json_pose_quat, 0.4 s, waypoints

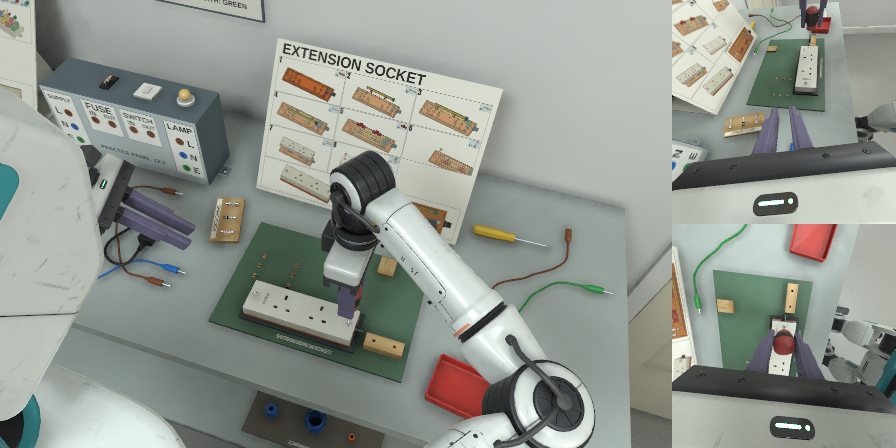R 461 -182 113, 0 0 -100, -100 -2 0, 35. L 476 125 104, 24 -73 -64, -95 -31 0, 20. Camera 51 -293 821, 59 21 -78, 36 -93 3
{"right": {"position": [0.461, -0.182, 0.113], "rotation": [0.002, 0.712, -0.702, -0.001], "gripper": 0.035}, "left": {"position": [0.476, 0.125, 0.104], "rotation": [0.249, 0.733, -0.533, 0.341], "gripper": 0.020}}

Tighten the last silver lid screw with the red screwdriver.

{"right": {"position": [0.459, -0.159, 0.120], "rotation": [0.001, 0.904, -0.429, 0.000], "gripper": 0.025}, "left": {"position": [0.476, 0.125, 0.103]}}
